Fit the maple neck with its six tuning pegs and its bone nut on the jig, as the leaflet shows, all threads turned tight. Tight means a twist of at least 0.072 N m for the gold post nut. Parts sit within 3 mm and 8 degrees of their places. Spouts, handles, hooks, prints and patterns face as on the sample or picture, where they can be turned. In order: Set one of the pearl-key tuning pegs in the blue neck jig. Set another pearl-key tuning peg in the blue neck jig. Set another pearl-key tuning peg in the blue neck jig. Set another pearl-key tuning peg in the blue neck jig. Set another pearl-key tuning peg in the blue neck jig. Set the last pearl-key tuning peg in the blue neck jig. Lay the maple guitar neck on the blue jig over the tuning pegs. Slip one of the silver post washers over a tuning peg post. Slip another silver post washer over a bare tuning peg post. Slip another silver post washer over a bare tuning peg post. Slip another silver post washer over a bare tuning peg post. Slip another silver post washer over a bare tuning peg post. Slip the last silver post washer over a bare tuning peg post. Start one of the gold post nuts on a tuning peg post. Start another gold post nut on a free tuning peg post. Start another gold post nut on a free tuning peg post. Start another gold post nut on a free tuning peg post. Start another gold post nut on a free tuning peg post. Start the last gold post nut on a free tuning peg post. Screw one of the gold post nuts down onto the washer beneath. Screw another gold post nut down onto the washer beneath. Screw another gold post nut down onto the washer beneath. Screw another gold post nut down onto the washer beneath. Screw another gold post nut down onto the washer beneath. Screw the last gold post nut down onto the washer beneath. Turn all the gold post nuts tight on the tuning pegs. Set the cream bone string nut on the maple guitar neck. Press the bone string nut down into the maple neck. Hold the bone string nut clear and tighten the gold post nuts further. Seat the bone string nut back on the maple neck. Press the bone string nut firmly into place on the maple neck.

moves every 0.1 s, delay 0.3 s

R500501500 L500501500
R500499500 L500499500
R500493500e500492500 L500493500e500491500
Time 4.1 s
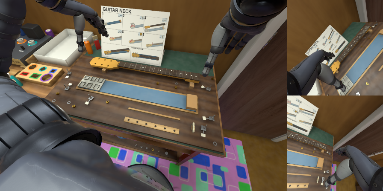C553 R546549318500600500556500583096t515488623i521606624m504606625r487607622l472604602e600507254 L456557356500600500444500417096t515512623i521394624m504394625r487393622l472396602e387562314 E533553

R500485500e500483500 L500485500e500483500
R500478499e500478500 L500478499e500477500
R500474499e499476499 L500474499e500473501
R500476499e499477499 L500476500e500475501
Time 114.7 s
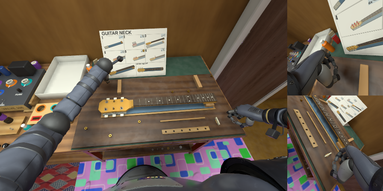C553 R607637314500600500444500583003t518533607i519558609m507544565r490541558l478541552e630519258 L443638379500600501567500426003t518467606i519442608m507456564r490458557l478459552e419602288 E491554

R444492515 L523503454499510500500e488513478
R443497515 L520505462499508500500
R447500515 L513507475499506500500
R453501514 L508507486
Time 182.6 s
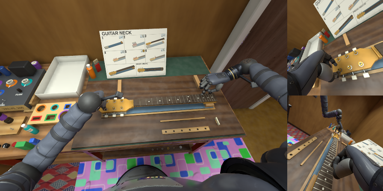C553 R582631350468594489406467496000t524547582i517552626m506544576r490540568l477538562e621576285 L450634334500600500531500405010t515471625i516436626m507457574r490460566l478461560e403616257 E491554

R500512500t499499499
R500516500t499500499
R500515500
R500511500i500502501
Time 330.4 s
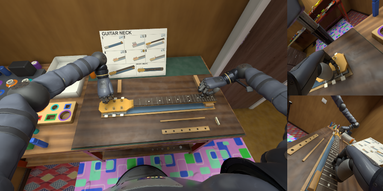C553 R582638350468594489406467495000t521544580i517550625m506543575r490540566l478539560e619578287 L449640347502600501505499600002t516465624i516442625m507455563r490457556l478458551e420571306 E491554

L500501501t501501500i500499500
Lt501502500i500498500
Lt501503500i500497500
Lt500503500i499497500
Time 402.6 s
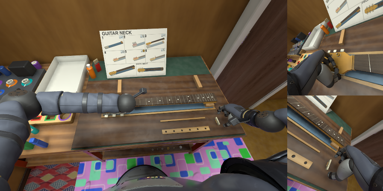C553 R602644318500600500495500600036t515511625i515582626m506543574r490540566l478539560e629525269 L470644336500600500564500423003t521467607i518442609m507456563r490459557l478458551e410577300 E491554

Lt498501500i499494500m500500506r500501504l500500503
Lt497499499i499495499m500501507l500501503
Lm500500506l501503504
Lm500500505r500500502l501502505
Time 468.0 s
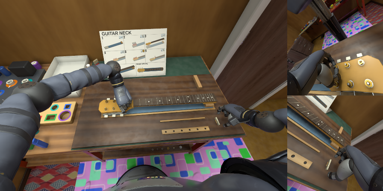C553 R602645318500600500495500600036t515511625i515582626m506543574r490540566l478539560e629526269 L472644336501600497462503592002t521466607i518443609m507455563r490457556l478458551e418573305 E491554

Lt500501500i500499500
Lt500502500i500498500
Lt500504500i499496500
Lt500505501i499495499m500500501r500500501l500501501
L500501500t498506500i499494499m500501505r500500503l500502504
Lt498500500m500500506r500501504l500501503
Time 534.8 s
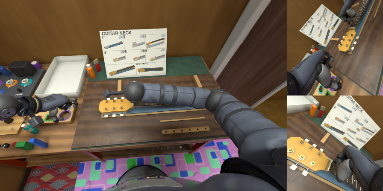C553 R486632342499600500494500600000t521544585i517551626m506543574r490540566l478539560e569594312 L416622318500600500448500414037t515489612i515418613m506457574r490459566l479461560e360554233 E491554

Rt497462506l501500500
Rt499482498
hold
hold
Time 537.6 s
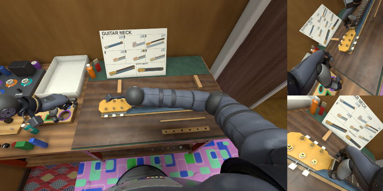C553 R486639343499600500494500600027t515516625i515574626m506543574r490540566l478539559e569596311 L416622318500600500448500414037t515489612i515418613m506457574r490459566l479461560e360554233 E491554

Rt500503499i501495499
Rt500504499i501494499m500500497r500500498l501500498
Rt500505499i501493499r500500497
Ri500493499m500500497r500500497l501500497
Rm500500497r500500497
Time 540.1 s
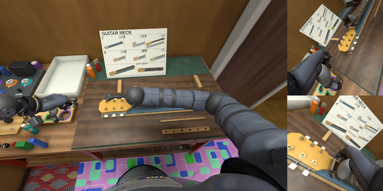C553 R486638343499600500494500600025t515518624i515572626m506543569r490541561l479540555e569596311 L416622318500600500448500414037t515489612i515418613m506457574r490459566l479461560e360554233 E491554

R501490500t501515497i502484496m500501498r500501498l500501498 L512505505500498500500t501488494i502512494
R505487500t501516497i502484496m500500497r500500497 L523509509500496500500t502489495i502511496e502505523
R513488501m500500497r500501497l500501498 L534513514501494500500t502489499i501507500
R526492503m500500497l500501498 L544517519501492501500t501492500i500505500
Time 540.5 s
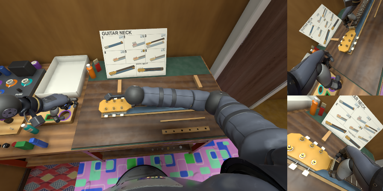C553 R486635343499600500494500600024t515518624i515571625m506544567r490541560l479541554e569595312 L419623320501600500450500413023t516480607i517427608m506457574r490459566l479461560e360555236 E491554

R539495504r499501498l500501498e538490494 L551520520500491500500i500505500
R547498504e546487490 L554520522501490500500t499505499
R550498504m500501499r500501498e548486486 L553520522502490500500t499504500i500502500
R550497504e548486483 L547518519501491500500t500499500
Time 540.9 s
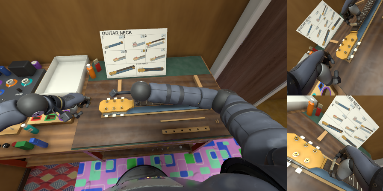C553 R497632343499600500494500600024t515518624i515571625m506544564r490542557l478542552e579592310 L436630326500600500459500409011t517471607i517434608m506457574r490459566l479461560e365562254 E491554

R550497504e547483480 L539515515501493500500t501497500
R550497504 L527510510501495500500t501500500i500501500
R550497503 L516507506501497500500t500498499i500504499m500500499r500500499l500500499
R547497503 L507504503t500498500i500501500m500500501r500501500l501500500
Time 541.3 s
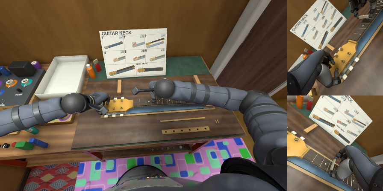C553 R518630345499600500494500600024t515518624i515571625m506545563r490543556l478542551e599586303 L456637334500600502471501404011t517472606i518435608m507457574r490459566l479461560e377575273 E491554

R543498503 Lt500497499i500502499m499500500l500500499
R532499503 L499501499t500499500i500498500m500500501r500500501l500500501
R520499502
R509500501
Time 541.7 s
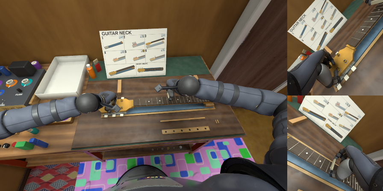C553 R538629346499600500494500600024t515518624i515571625m506545563r490543556l478542551e616578291 L460639336500600502473502404008t517470606i518437607m506457574r490460566l479461559e381578277 E491554

hold
hold
R500501500
hold
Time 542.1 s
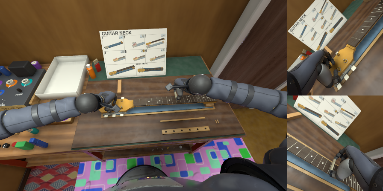C553 R544628347499600500494500600024t515518624i515571625m506545563r490543556l478542551e620575288 L460639336500600502473502404009t517470606i518436607m507457574r490460566l479461560e381578276 E491554

L500503500500498500500
L499507500500494500500
L499512500500494500500
L499514500
L500512500t500495500i500505500
L500507500
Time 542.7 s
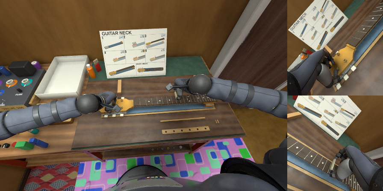C553 R544628347499600500494500600024t515518624i515571625m506545563r490543556l478542551e620575288 L460641336500600502479502402009t517470606i518436607m507457574r490460566l479461560e382580276 E491554

L500503500500501500500i500505500
Lt500503500i500505500
Li500505500
Lt501498498i501503498l500500499
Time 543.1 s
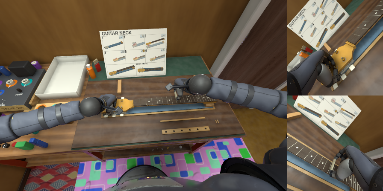C553 R544628347499600500494500600024t515518624i515571625m506545563r490543556l478542551e620575288 L460644336500600502479502402004t517467606i518440608m507457574r490460566l479461560e382582276 E491554

Lt501488494i502510493m500500497r500500497l500500498
Lt502480489i504516488l501500497
L500500500500503500500t502479488i504518487m500500497r500500497
L501500500500507500500t503478487i505521486m500500497r500500497l501499497
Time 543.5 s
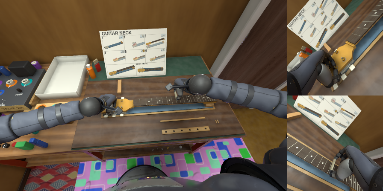C553 R544628347499600500494500600024t515518624i515571625m506545563r490543556l478542551e619575287 L460644336500600502479502402003t518468606i519443607m507457574r490460566l479461560e382581276 E491554

L501501500500513500500t503478486m500500497r500500497
L501501501500519499500i505521485m500500497r500500497l500500498
L501502500500523499500t502477485i505521484m500500497r500500497l500500498
L501502500500524500500e494480504
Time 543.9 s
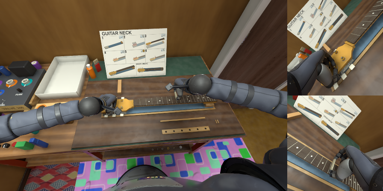C553 R544628347499600500494500600024t515518624i515571625m506545563r490543556l478542551e620575288 L460644336500600502469502405001t518466606i518443608m507457569r490460561l479460556e381580275 E491554

L501502500500524500500m500500497r500499497l500499498
L501502499500524500500
L502502499500524500500
L502502499500524500500m500499498r499499499l500499499
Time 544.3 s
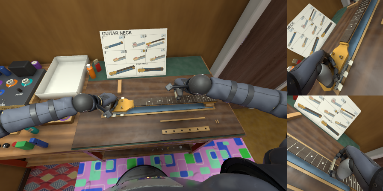C553 R544628347499600500494500600024t515518624i515571625m506545563r490543556l478542551e620575288 L460644336501600502442502418002t519466607i518443608m507457566r490460559l479460554e379572277 E491554

L502502499500522500500
L502502499500517500500
L502502498500511500500i505522483m500499499r500499499l500499499
hold
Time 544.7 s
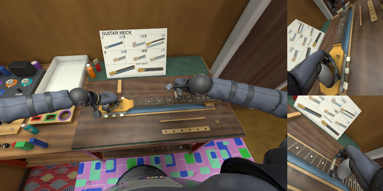C553 R544628347499600500494500600024t515518624i515571625m506545563r490543556l478542551e620575288 L460644336502600502418503442002t521466607i518443609m507456564r490459557l478459552e380564281 E491554

hold
hold
Lt499482490i504517488
Lt499494497i501507497
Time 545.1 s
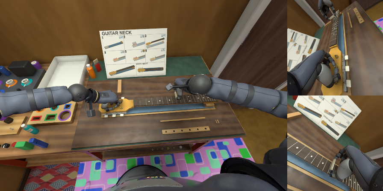C553 R544628347499600500494500600024t515518624i515571625m506545563r490543556l478542551e620575287 L460644336503600502412503453002t520466607i518443609m507455562r490458556l478458551e380563282 E491554

Lt501501500i500499500
Lt501502500i500498500
L501502498500501501500t502504501i500496500
Lt501505500i500496500
Lt499505500i499495499m500501505r500500503l501502503
Lt497501499m500502507r500501504l500501503
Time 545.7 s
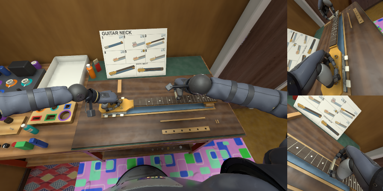C553 R544628347499600500494500600024t515518624i515571625m506545563r490543556l478542551e620575288 L460644336503600502411503454005t520468607i518441609m507455562r490458556l478458551e380563282 E491554

Lt498498499m500501508r500502507l500501504
Lt498498500m499500506r500500504l500501502
L500500500m499500504r500500504l501502504
L500496500499499500500m500500503r500500502l501501504
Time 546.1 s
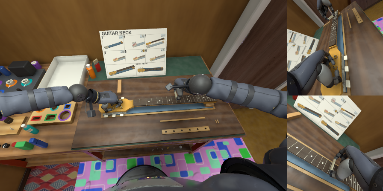C553 R544628347499600500494500600024t515518624i515571625m506545563r490543556l478542551e619575288 L460644336502600502411502454011t519472606i518436608m507457568r490458559l478459554e380563282 E491554

L500492500499496500500r500500502l501501503
L499494499500487500500i500501500r500500502l500500502e495502493
L499498498500477500500r500501501e494516487
L500501498500469500500r500501501e495531482
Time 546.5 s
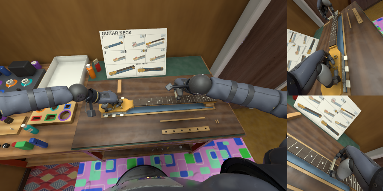C553 R544628347499600500494500600024t515518624i515571625m506545563r490543556l478542551e619575288 L460642336502600501412502452010t517471607i517435608m506457574r490459564l479461559e380562282 E491554

L499501500500464500500
L499500501501469500500
L500500502501480500500
L501501501501490500500
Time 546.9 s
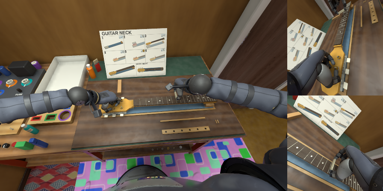C553 R544628347499600500494500600024t515518624i515571625m506545563r490543556l478542551e620575288 L460642335501600501434502425010t517471607i518436608m507457574r490460566l478461560e378572276 E491554

hold
hold
hold
hold
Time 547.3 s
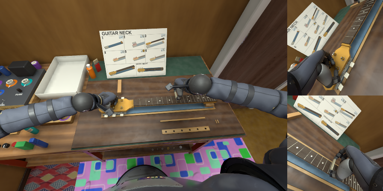C553 R544628347499600500494500600024t515518624i515571625m506545563r490543556l478542551e619575288 L460641336501600503456503410010t517471607i518436608m507457574r490460566l478461560e379577275 E491554

L500503500500499500500
L499505500499497500500
L499507500
L500507500t500496500i500504500
L500506499t500495500i501505500
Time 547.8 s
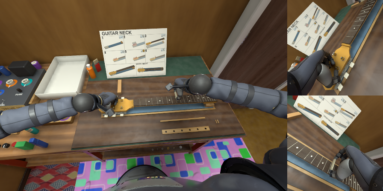C553 R544628347499600500494500600024t515518624i515571625m506545563r490543556l478542551e619575288 L460642336501600502457503410010t517471607i518436608m507457574r490460566l478461560e379577275 E491554

L500503499500501500500i501505500
Li501505500
L500501500t500503500i500505500
Lt500499498i500504498
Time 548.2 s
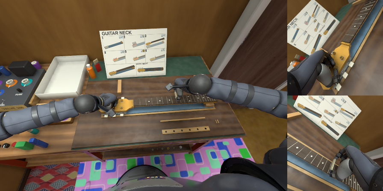C553 R544628347499600500494500600024t515518624i515571625m506545563r490543556l478542551e620575288 L460644336501600502458502409004t517467607i518440608m507457574r490460566l478461560e380578275 E491554

Lt501489493i502511492m500500498r500500498l501500498
Lt502480489i504517487m500500497r500500497
L500501499501501500500t503479487i505519485m500500497r500500497l501500497
L500501500501505500500t503478487i505521485m500500497r500500497
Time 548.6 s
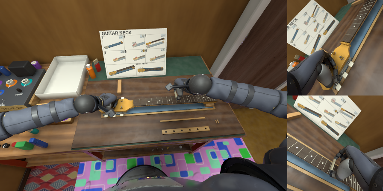C553 R544628347499600500494500600024t515518624i515571625m506545563r490543556l478542551e619575287 L460644336501600502457502410002t517467606i518443608m507457574r490460566l479461559e380578274 E491554

L500501500500511500500m500500497r500500497l501500497
L501501500499518500500t503478486i505522484m500500497r500500497
L501502500500523500500m500500497r500500497l500500498
L501502499500525500500m500500497r500499497l500500498
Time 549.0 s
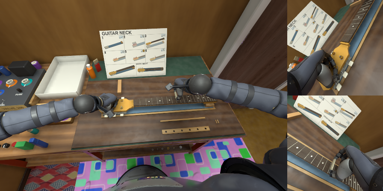C553 R544628347499600500494500600024t515518624i515571625m506545563r490543556l478542551e620575288 L460644336501600502450502413001t518466606i518443608m507456569r490460562l479461556e379577275 E491554

L501502499500525500500
L501502499500520500500m500500497r500499498l500499498
L501502499500515500500
hold
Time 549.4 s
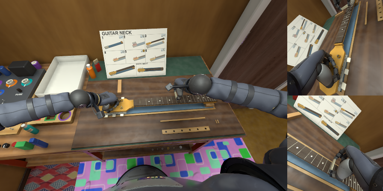C553 R544628347499600500494500600024t515518624i515571625m506545563r490543556l478542551e620575288 L460644336502600502424502435001t519466606i518443608m507456566r490459558l479461553e379568278 E491554

L501502499500503500500m500499499r499499499l500499499
hold
hold
Lt501483490i504518488r500499500l500499500
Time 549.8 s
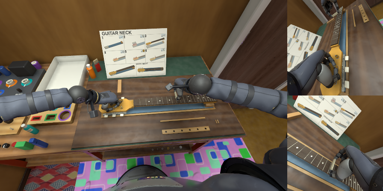C553 R544628347499600500494500600024t515518624i515571625m506545563r490543556l478542551e620575288 L460644336502600501416502446002t519466606i518443608m507456563r490459557l479460552e379566280 E491554

Lt500494497i501507497r501500500l501500500
Lt501501500i500499500l500501500
Lt501502500i500498500r500501500l500501500
Lt501504501i500496500
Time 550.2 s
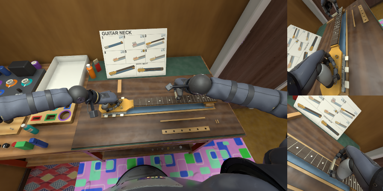C553 R544628347499600500494500600024t515518624i515571625m506545563r490543556l478542551e620575288 L460644336502600501416503446002t518466606i518443609m507455563r491458557l479459551e379566280 E491554

Lt500505501i499496500
Lt499504500i499494500m500501505r500501502l501501503
Lt499501499i500496499m500502507r500501506
Lt499499499i500498499m500501507l501501506
Lm500500506
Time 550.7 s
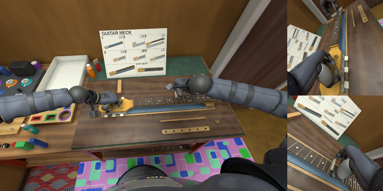C553 R544628347499600500494500600024t515518624i515571625m506545563r490543556l478542551e619575288 L460644336502600501416502446009t519471607i518438609m507455563r490459557l478460551e379566280 E491554

L500499500r500500502
Rt500515497m500500499 L500494500r500500502l500500502
L502490500500498500500m499500501r500500502
L510491500500489500500r500500502l500500502
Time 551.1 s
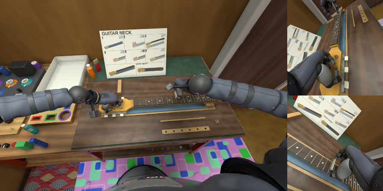C553 R544628347499600500494500600024t515518624i515571625m506545563r490543556l478542551e620575288 L460644336502600501416502446010t518471606i518435608m507457572r490460563l479461557e379566280 E491554

L519495500500481500500r500500502l500500501
L524501501500477500500
L522505502500478500500
L513509502500486500500e511517505
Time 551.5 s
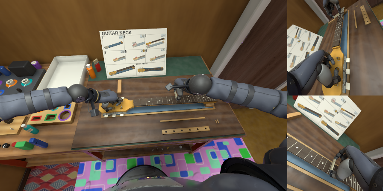C553 R544628347499600500494500600025t515518624i515571625m506545562r490543556l478542551e620575288 L463640336502600501422502438009t518470606i518435608m506457574r490460565l479461559e380567280 E491554

L505511501t499496500i500504500e506508503
L500509500t499495500i500505500e502503501
Lt500496500
L500502500i501505500m500499501
